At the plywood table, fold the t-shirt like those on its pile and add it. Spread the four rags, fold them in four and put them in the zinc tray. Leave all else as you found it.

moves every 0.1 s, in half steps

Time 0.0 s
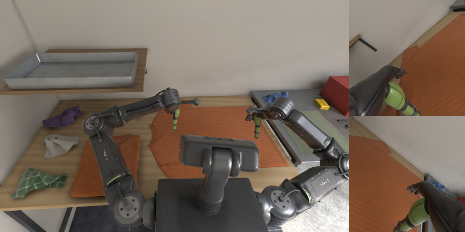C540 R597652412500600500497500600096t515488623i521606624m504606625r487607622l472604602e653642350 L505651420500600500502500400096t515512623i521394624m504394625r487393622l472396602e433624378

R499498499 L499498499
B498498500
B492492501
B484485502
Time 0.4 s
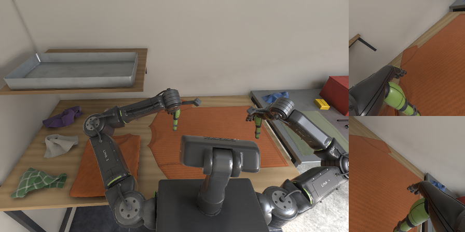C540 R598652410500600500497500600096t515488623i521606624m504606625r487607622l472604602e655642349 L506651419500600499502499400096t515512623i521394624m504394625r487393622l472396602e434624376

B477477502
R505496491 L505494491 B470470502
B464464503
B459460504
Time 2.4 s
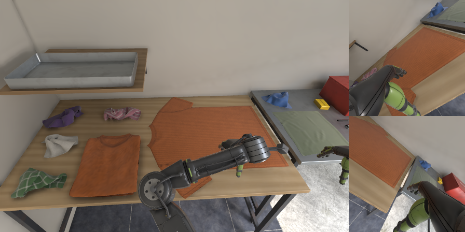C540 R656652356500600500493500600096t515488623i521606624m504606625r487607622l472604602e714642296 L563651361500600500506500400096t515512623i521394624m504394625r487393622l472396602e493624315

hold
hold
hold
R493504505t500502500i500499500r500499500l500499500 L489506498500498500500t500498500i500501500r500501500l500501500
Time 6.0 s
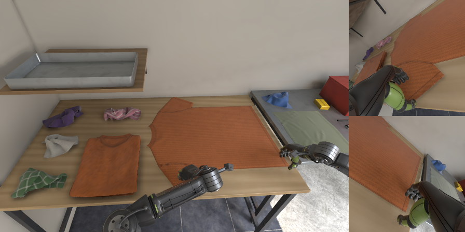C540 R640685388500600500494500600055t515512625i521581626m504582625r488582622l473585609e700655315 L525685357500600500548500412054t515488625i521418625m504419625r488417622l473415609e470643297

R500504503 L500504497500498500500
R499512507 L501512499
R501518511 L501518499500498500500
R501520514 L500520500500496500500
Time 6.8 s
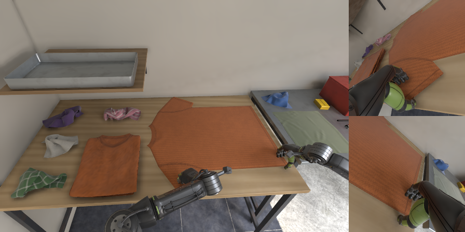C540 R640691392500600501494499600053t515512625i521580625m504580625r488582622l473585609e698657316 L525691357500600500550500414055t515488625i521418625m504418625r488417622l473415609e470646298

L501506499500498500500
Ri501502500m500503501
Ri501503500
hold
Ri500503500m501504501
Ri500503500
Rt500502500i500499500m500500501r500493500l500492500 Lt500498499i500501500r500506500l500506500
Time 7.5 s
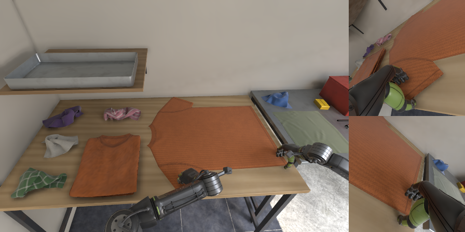C540 R640691393500600502494498600054t515512625i521582625m504581625r488582622l473585609e698658317 L525692357500600501551501414055t515488625i521418625m504418625r488417622l473415609e470646298

R500506497501500499500t500507499i500496500m500498500 L500504497501500501500t501493499i500504500m500502500
R501504496503500500500t500514499i500492500m500496500l500495500 L500502497503500503500t500498500i500501500m500501500
Rt501522496i500488499m500494499r500498500l500498500 Lt501490499i500506500m500503500r500503500l499503500
R501504499t501520496i500489498m500493499r500497500l500497500 L500502497501500501500t501483497i500510499m500506499
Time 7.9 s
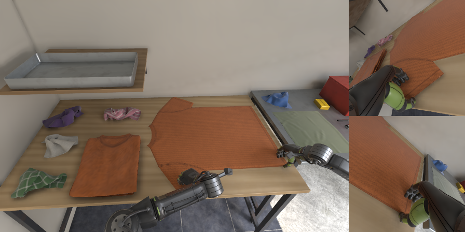C540 R640691392500600503493497600037t515524623i521574625m504577625r488576622l473577609e699658316 L525692357499600503551503414049t515483624i521420625m504419625r488424622l473421609e470646298

Rt500491501i500504500m500501501r500503500l500503500 Lt501482497i500510499r500502500l500502500
Rt499484503i500508501 Lt500491499i500508499m500505500r500504500l500504500
R501500496500500500500i500510502m499505502r500503500 L500500497t499500501i500504500m500504501r500506500l500506500
Rt499494501i500504501m499501501r500499500l500499500 Lt499503501r500504500l500504500
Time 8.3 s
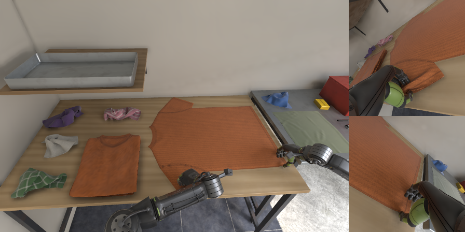C540 R640691393500600504494496600043t515520624i521578626m504577625r488578622l473580609e699658316 L525692357498600504551504414025t516468622i521429625m504427625r488428622l472426609e470646298

Ri500501500 Lt499507501i500499500m500500501r499500500l500499500
Ri500499500 Lt499511501i500496500m500498500r500495500l500495500
Ri500498500 Lt500511501i500495500m500497500r500494500l500495500
Lt500509502i500496501
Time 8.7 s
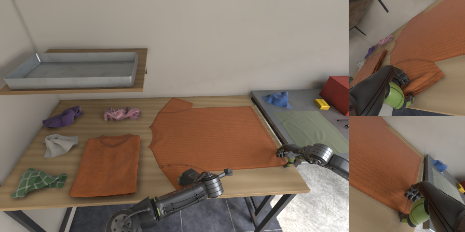C540 R640691393499600504494496600044t515518624i521578626m503577625r488577622l473578609e699658316 L525692357498600504551504414036t515477623i521426625m504426625r488426622l472424609e470646298

Ri500498500m501499501 Lt500508502i500497501m499498501
Rt500502500m501499500r500494500l500495500 Lt500500501i500500501m499500500r500505500l500505500
Rt500507499i500496499m500497499l500494500 Lt500494499i500504499m500502499r500506500
Rt501513498i500493499m500496499 Lt500493499m500503500r500505500
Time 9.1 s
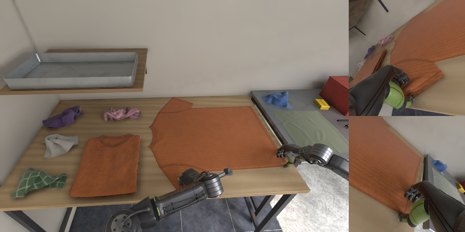C540 R640691393499600504494496600041t515519624i521576626m504575625r488572622l472574609e699658316 L525691357498600503551504414038t515478624i521425626m504425625r488428622l472427609e470646298

Rt501514497i500493499m500496499r500498500 Lt500495499l500502500
Rt501517496i500491498m500494499r500498500l500498500 Lt501493499i500503500m500502500r500502500
Ri500492498m500494499r500497500l500497500 Lt501491498i500505499m500503499l500502500
Ri500493499r500496500l500496500 Lt501486497i500508499m500505499r500502500
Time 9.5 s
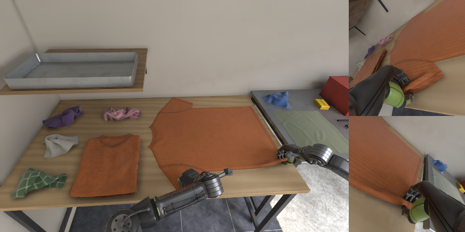C540 R640691393500600504494496600014t516538620i521566624m504569624r488569622l472571609e699658316 L525692357498600503551504414026t516469623i521430625m504428625r488431622l472429609e470646298

R500500497t500501500m500497500r500496500l500496500 Lt501488497i500508499m500505500r500502500l500502500
Rt500501500m500497500r500496500l500496500 Lt501487496i500509499m500506500r500503500l500503500
Rt500500501m500498501 Lt501493498m500505500r500504500l500504500
Rt500505499i500495499m500497500r500498500l500498500 Lt500495499i500506499m500505500r500504500l500504500
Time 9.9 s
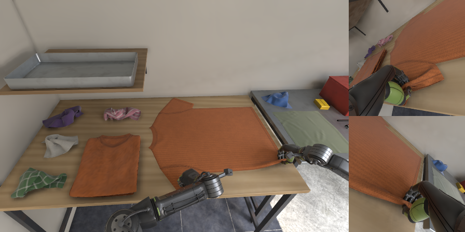C540 R640691393500600504494496600010t516539621i521564624m504565624r488564622l472566609e699658316 L525692357498600503551504414004t517456619i521438624m504435624r488434622l472432609e470646298

Rr500498500l500498500 Lt500498500r500504500l500504500
Rt501510497i500493499m500496500r500498500l500497500 Lt500497499i500505499m500503499r500503500l500504500
Rr500498500 Lt500498499r500503500l500503500
Rt502512495i499491497m500495499r500498500l500498500 Lt500493497i500507498m500504499l500502500
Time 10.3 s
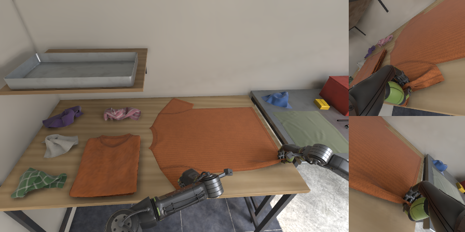C540 R640691393500600504494496600002t516545620i521560624m504562624r488561622l472563609e699658316 L525692357498600503551504414002t517456620i521439624m504438624r488439622l472437609e470646298

Ri499491497r500497500l500498500
Rt502514493i499488496m500494498l500498500 Lt501486494i499510497m500505499r500501500
Rt502515493m500494498 Lt501484493i499511496l500501500
Rt502516493i500487496m500493498r500498500l500498500 Li499512496m501505499r500502500l500502500
Lt502484493i499513496
Rt502517492i499486495m501493498 Lt502484492i500514495m500505498r500502500l500502500
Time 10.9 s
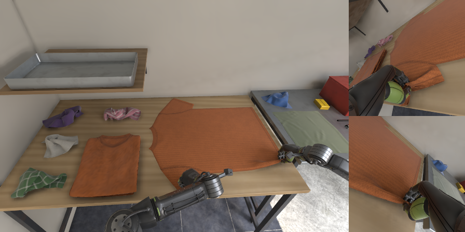C540 R640691393500600504494496600000t516545620i521560624m504561624r488557622l472559609e699658316 L525692357498600503551504414000t517454620i521439624m504441624r488442622l472440609e470646298

Rm501492498r500498500l500498500 Lt502483492i500515495m500505498r500502500
Rt502518491i499485495 Lm500506498l500502500
Rm500492497
Lt501482491i499516495r500501500
Rt503519491i500485494m500492497r500499500l501499500
Lm500506498r500501500l500501500
Lt501481491i498516494r500501500
Rt503520490i499484494l500499500
Rm501491496r500499500 Li499517494m501506498r500501500l500501500
Rm501491497 Lt502480490r500501500
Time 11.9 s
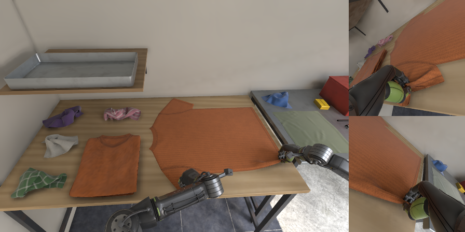C540 R640691393500600504493496600000t516545621i520559625m504560625r488554622l473556609e699658316 L525692357498600504551504414000t517454621i521439625m504443624r488445622l472443609e470646298

hold
Li499518493r500501500l500501500
Lm500507497
Lr500501500
hold
L501500499
R501496496 L500494497499502499500
R501490493 L501484493499504499500
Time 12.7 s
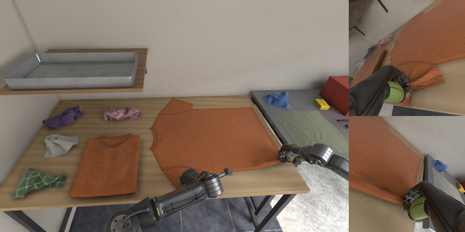C540 R640690392500600503493497600000t516545621i520559625m504559625r488554622l473556609e699658316 L525691356499600503550503414000t517453621i522439626m504444624r488446622l472444609e470646297

R502482483496500499500 L501474484497506497500
R501476474493500499500m500491496l500499500 L501468474494508498500e492478485
R501480466494500500500t503521490 L502474467494508498500
R503486463494500500500 L503480463494506498500
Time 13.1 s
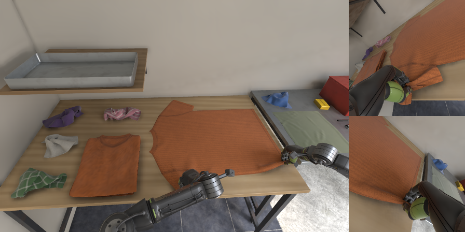C540 R641687386500600499493501600000t516545621i520560625m503559625r488554622l472555609e700656315 L525686351500600499546499411000t517453621i522439626m504444624r488446622l472444609e468643294

R503490460493500499500i500483494r500499500 L503486460493504496500
R502492459493500499500 L503490460493504496500
R503494460494502500500m501490496 L503492460494504498500
R503494460494500500500t503522489 L505492459494502498500
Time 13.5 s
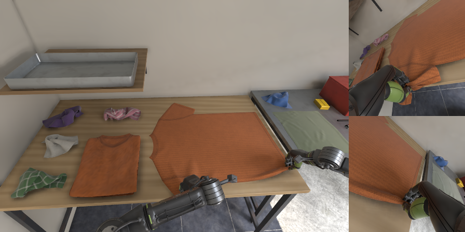C540 R641686378500600495494505600000t516545622i521559626m503559626r488553622l472555609e703655312 L526684342502600495543494410000t517454621i522439626m504444624r488446622l472444609e466642291

R502494459493500499500i499483493l500499500 L503492457494502498500
R503494457493500499500r500499500 L503494457494502498500
R502496459494500500500i499482493e515490484 L503496457494502498500
R503496460494500500500 L503496460494502498500
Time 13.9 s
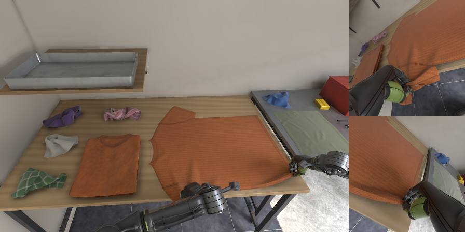C540 R642685369500600491494510599000t517545622i522559626m504559626r488552622l472554609e706654309 L527683333504599491542490410000t517454621i522439626m504444624r488446622l472444609e464641287

R502496459494500500500 L503494460494504498500
R502496459493500499500 L503496460494504498500
R502496467 L502494470
R501496477 L502494480497500497500
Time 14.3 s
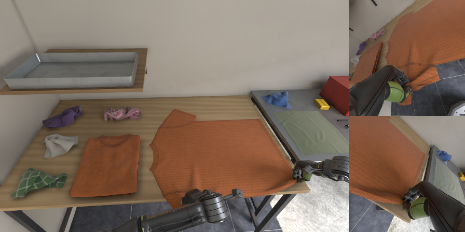C540 R642685362501599487494513599000t517544622i523559626m504559626r488552622l472554609e708653306 L527682326505599488540487409000t517454621i522439626m504444624r488446622l472444609e463641284

R502498489497500500500
hold
hold
hold
hold
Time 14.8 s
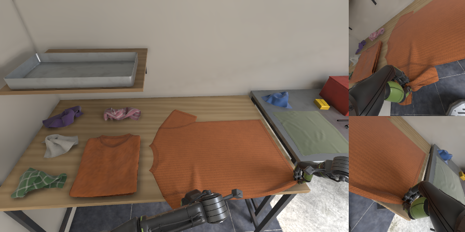C540 R642685361501599486494514599000t517544622i523559626m504559626r488552622l472554609e708652306 L527682326506599487540485409000t517454621i522439626m504444624r488446622l472444609e462641283

hold
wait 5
R500494500 L500488500500502500500
R500490500497500500500 L499476507500504500500
R500486503494500500500 L497462519500506500500
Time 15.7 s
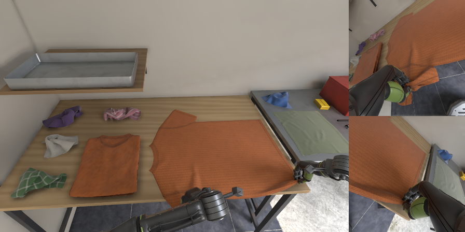C540 R642684361501599484494516599000t517544622i523559626m504559626r488552622l472554609e708652306 L527679327506599487538485409000t517454621i522439626m504444624r488446622l472444609e462640284

R500484508493500499500 L495452530500506500500
R501484511491500498500 L494450537499508499500
R501486511490500499500 L494452540499510499500
R501488511490500499500 L494456543499510499500
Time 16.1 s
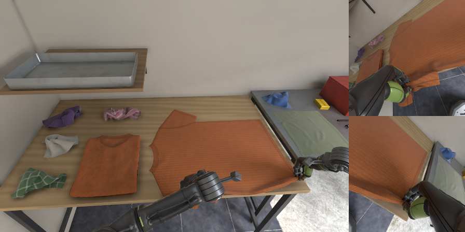C540 R642681363501597478494522597000t517544622i523559626m504559626r488552622l472554609e706651310 L526669335505599485532484407000t517454621i522439626m504445624r488446622l472444609e464637286

R501488514490500499500 L494460546497512500500
R499490516490500499500 L494464548496514499500
R500490518489500498500 L493468550496514499500e514486520
R500492521487500499500 L493470553496514499500e517484523
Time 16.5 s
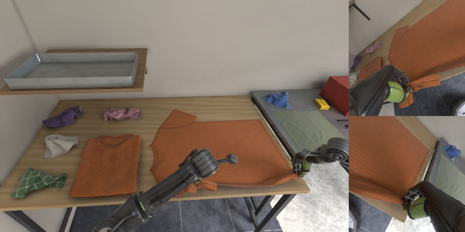C540 R642679367502595469494531595000t517544622i523559626m504559626r488552622l472554609e702650314 L525662346504598481522480405000t517454621i522439626m504445624r488446622l472444609e467635290

R500494521487500499500 L495472554493514499500
R501494523487500499500 L493474556493514499500
R500494524489500498500 L493476556493514499500
R499494526490500499500m501490496 L493480556491516498500
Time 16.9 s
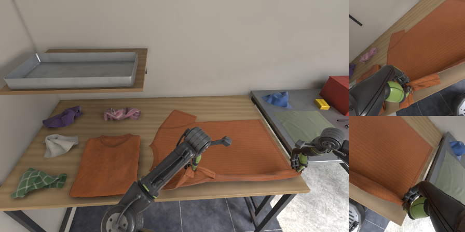C540 R642678372503592460494540592000t517544622i523559626m504558626r488552622l472554609e697649319 L523656358503596474511474404000t517454621i522439626m504445624r488446622l472444609e472632297

R499496526489500498500 L495484557491516498500
R500496524487500499500 L495490557494516500500t501479489
R500498524487500499500t502523488 L495494560496516502500
R500500521490500499500 L495502560497518500500
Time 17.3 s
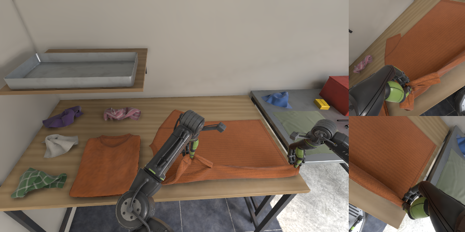C540 R642677377503588452494548587000t517544622i523559626m504558626r488552622l472554609e691647324 L522655371500595468499468405000t518453621i522439626m504445624r488446622l472444609e479631306

R498504520490500499500 L495510557499518499500r500501500
R500506518490500499500 L495516554499516499500
R500506518490500499500 L495518554499514501500e534498528
R498508517490500499500l500499500 L496524553499516501500
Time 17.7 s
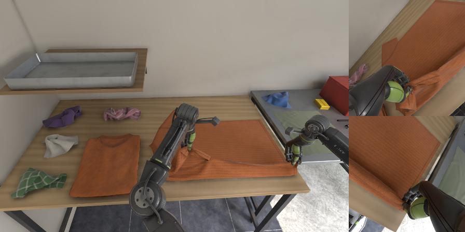C540 R642679382503583445495555583000t517544622i523558626m504558626r488552622l472554609e685647327 L521659384496594466488466407000t518453621i522439626m504445624r488447622l472444609e486631313

R498510517491500498500 L496526550500516500500
R499512516491500498500 L494532548501514501500
R498510514490500499500 L496532547501514501500
R499510513490500499500 L497536543500514503500
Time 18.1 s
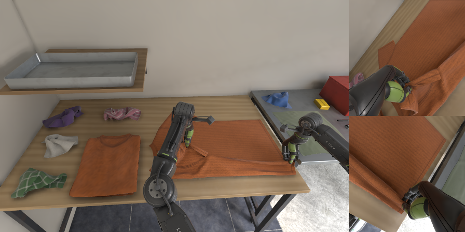C540 R642682385504579439495562579000t517544622i523558626m504558626r488552622l472553609e679646331 L520666395492594466477466409000t518453621i522439626m504445624r488447622l472444609e495633319

R499512513490500499500 L497540540501514501500
R499514513490500499500 L497544537500512500500
R498512509490500499500 L496548531500510500500
R499512507493500499500 L497550527501510501500
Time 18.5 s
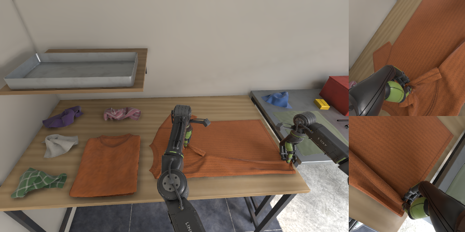C540 R642685388504574433495567574000t517544622i523558626m504558626r488552622l472553609e672646334 L519676403489594467469465412000t518453621i522439626m504445624r488447622l472444609e504637325

R500512506493500499500 L497550521501508501500
R500512503493500499500e475490507 L499540513503506500500e522512511
R500508500 L500530506e510514506
L500514500
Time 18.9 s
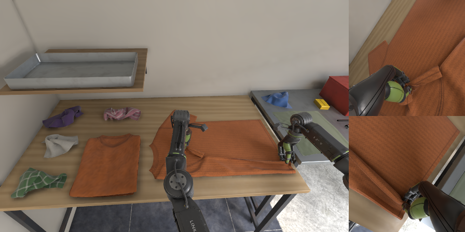C540 R642687389505571430496570571000t517544622i523558626m504558626r488552622l472553609e667645335 L519685406488594468466466412000t518453621i522439626m504445624r488447622l472444609e509640327

R498498496500500500500
R500498497 L500498497
hold
hold
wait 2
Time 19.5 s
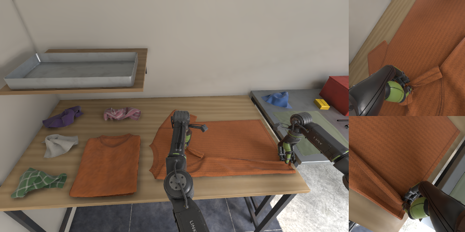C540 R642687389505571430496570571000t517544622i523558626m504558626r488552622l472553609e667645335 L519685406488594468466466412000t518453621i522439626m504445624r488447622l472444609e509641327

L500498494
hold
L500498494
hold
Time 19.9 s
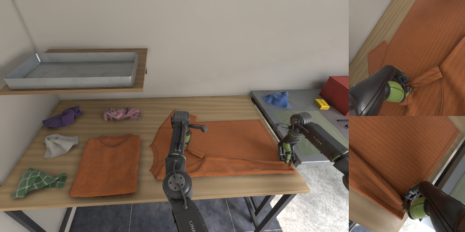C540 R642687389505571430496570571000t517544622i523558626m504558626r488552622l472553609e667645335 L519685406488594468466466412000t518453621i522439626m504445624r488447622l472444609e508641326

hold
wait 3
R500496500504500501500t501521490i497484494m500491496l500501500 L501498499501502499500t501482491i498518494m500505498r500499500
R500494500509500502500t500509496i498491496m500496497r499504500l500504500 L503498503504502498500t499494497i499511496m500501499r500496500l500497500
R501494501510500501500t499495501i499499499m500501499r500507500l499507500 L504498504507500498500t498508502i500504499m500497501r500493500l500494500
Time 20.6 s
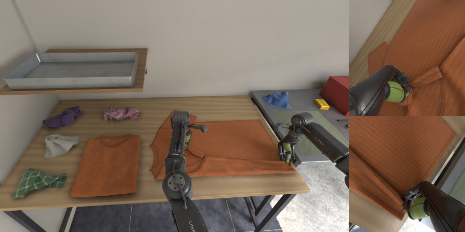C540 R642687389504574433495568574000t516544622i521559626m503558625r487554622l472556609e669645335 L520685407488595470465468412000t517454621i521439626m504445624r488445622l472443609e508641326

R500496503511500499500t499487503i500504500m501505500r500510500l500507500 L503498503507500498500t498515503i500498499m500492501r500492500l499491500
R497494503513500501500t498485503i499505500m501505500l500506500 L500500503507500498500t498517503m500492502r500493500l500493500
R500494503511500502500t499487501i499506500m500505500r500506500l500507500 L502500504505500497500t498513501i500495500m500494500r500495500l501495500
R500496503511500502500t500494500i500504500m500504500r500505500l500507500 L503498505505500497500t499506500i500496500m500496500r500495500l501496500
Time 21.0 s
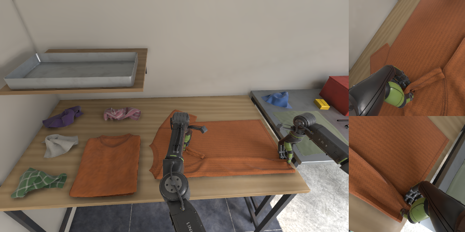C540 R641686391504579439495561579021t515528625i521564625m504564625r488564622l472565609e673645333 L520685408490596474464473411021t515472624i521436625m504436625r488436622l472434609e505642326

R500496503513500501500t500497500i500504500m500504500r500505500l500506500 L503498505507500498500t500504500i500495500m500495500r500494500l500495500
R499494501511500499500t500498500i500504500m500504500r500504500l501505500 L502498504507500498500i500496500l500495500
R500494503510500501500t500496500i500505500m500505500r500505500l500505500 L502498504507500498500t500505500i500494500m500495500r500495500l500494500
R499494504511500502500t500496500i500504500m500505500r500504500l500505500 L502500504507500498500r500496500
